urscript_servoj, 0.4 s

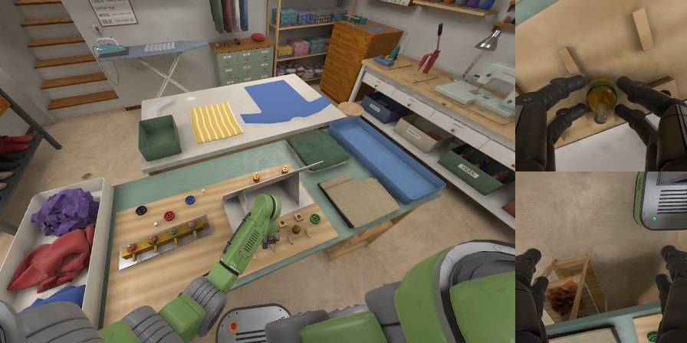R joints 85 -49 84 74 125 141 -50, 106 -497 158, 0 0 -100, 0 100 0, 126, tips 18 -74 147, 18 74 147, -18 74 147, -18 -74 147. L joints -39 7 15 80 134 128 72, 410 -70 36, 0 0 -100, 19 98 0, 32, tips 18 24 147, 18 -24 147, -18 -25 146, -18 25 146. Torso joints 802. Base. Camera 109 -10 825, 64 -6 -76, -10 -99 0
servoj([1.4859, -0.8528, 1.4717, 1.2950, 2.1795, 2.4696, -0.8763]) # right
rq_move(0) # right
set_thumb([0.018, -0.074, 0.147]) # right
set_index([0.018, 0.074, 0.147]) # right
set_middle([-0.018, 0.074, 0.147]) # right
set_ring([-0.018, -0.074, 0.147]) # right
servoj([-0.6819, 0.1300, 0.2543, 1.3964, 2.3444, 2.2317, 1.2649]) # left
rq_move(190) # left
set_thumb([0.018, 0.024, 0.147]) # left
set_index([0.018, -0.024, 0.147]) # left
set_middle([-0.018, -0.025, 0.146]) # left
set_ring([-0.018, 0.025, 0.146]) # left
set_torso([0.802])
set_base([0.000, 0.000, 0.0000])

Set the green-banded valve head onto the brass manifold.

servoj([-0.6814, 0.1296, 0.2518, 1.3971, 2.3491, 2.2241, 1.2688]) # left
rq_move(207) # left
set_thumb([0.018, 0.019, 0.147]) # left
set_index([0.018, -0.019, 0.147]) # left
set_middle([-0.018, -0.020, 0.146]) # left
set_ring([-0.018, 0.020, 0.146]) # left
set_base([0.000, 0.000, -0.0001])
